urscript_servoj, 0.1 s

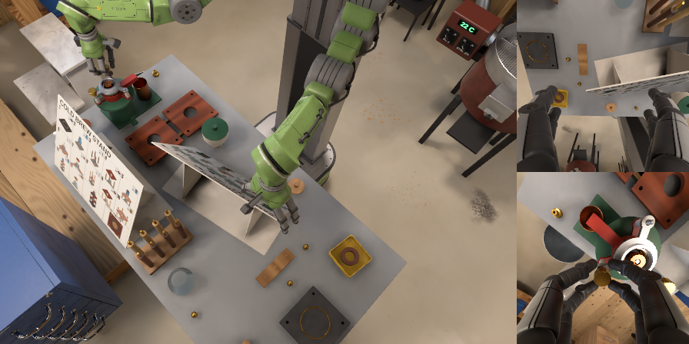R joints 29 19 20 65 132 132 61, 516 -438 179, 0 0 -100, 74 67 0, 14, tips 18 -15 147, 18 15 147, -18 15 147, -18 -15 147. L joints 18 -9 85 37 120 148 -168, 503 331 313, 0 0 -100, 0 -100 0, 126, tips 18 74 147, 18 -74 147, -18 -74 147, -18 74 147. Torso joints 829. Base. Camera 764 528 1188, -32 -29 -90, -71 70 3
servoj([0.5077, 0.3379, 0.3508, 1.1376, 2.3033, 2.2994, 1.0574]) # right
rq_move(227) # right
set_thumb([0.018, -0.015, 0.147]) # right
set_index([0.018, 0.015, 0.147]) # right
set_middle([-0.018, 0.015, 0.147]) # right
set_ring([-0.018, -0.015, 0.147]) # right
servoj([0.3083, -0.1577, 1.4788, 0.6430, 2.0964, 2.5760, -2.9241]) # left
rq_move(0) # left
set_thumb([0.018, 0.074, 0.147]) # left
set_index([0.018, -0.074, 0.147]) # left
set_middle([-0.018, -0.074, 0.147]) # left
set_ring([-0.018, 0.074, 0.147]) # left
set_torso([0.829])
set_base([0.000, 0.000, 0.0000])

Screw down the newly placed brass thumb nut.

servoj([0.5092, 0.3174, 0.4035, 1.0914, 2.3176, 2.2783, 0.5552]) # right
rq_move(226) # right
set_thumb([0.019, -0.015, 0.147]) # right
set_base([0.000, 0.000, -0.0001])
